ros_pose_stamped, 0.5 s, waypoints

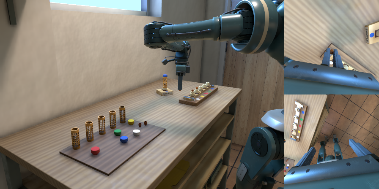R 399 -121 376, 0 0 -100, 0 -100 0, 110. L 404 345 92, 0 0 -100, 96 -26 0, 11. Base. Camera -690 648 392, 95 -9 -29, -10 -100 0
right_pose: {position: {x: 0.3991, y: -0.1206, z: 0.3765}, orientation: {x: -1.000, y: 0.001, z: 0.000, w: 0.000}}
right_gripper: {position: 0.1100}
left_pose: {position: {x: 0.4039, y: 0.3447, z: 0.0919}, orientation: {x: 0.794, y: 0.607, z: 0.000, w: 0.002}}
left_gripper: {position: 0.0110}
base: {forward: 0.0000, left: 0.0000, turn_left: 0.000}

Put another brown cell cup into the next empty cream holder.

right_pose: {position: {x: 0.3991, y: -0.1206, z: 0.3767}, orientation: {x: -1.000, y: 0.001, z: 0.000, w: 0.001}}
left_pose: {position: {x: 0.4825, y: 0.2411, z: 0.1019}, orientation: {x: 0.795, y: 0.607, z: 0.001, w: 0.003}}
left_gripper: {position: 0.0101}
base: {forward: 0.0003, left: 0.0000, turn_left: 0.000}
